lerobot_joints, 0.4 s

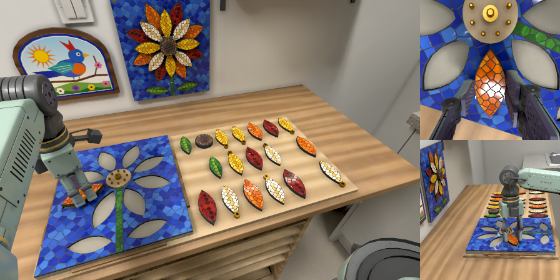R joints -86 101 82 87 80 99 66, 644 367 55, 0 0 -100, -93 -37 0, 40. Torso joints 578. Base. Camera 243 180 485, 72 -24 -65, -31 -95 1
{"j1.pos": -85.5, "j2.pos": 100.8, "j3.pos": 81.7, "j4.pos": 86.5, "j5.pos": 79.5, "j6.pos": 98.8, "j7.pos": 65.9, "grip.pos": 34, "t1.pos": 578.2, "forward.pos": 0.0, "left.pos": 0.0, "turn_left.pos": 0.0}

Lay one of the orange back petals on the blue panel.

{"j1.pos": -85.5, "j2.pos": 100.4, "j3.pos": 82.0, "j4.pos": 86.7, "j5.pos": 79.9, "j6.pos": 98.5, "j7.pos": 65.8, "grip.pos": 28, "t1.pos": 578.2, "forward.pos": -0.2, "left.pos": 0.0, "turn_left.pos": 0.0}
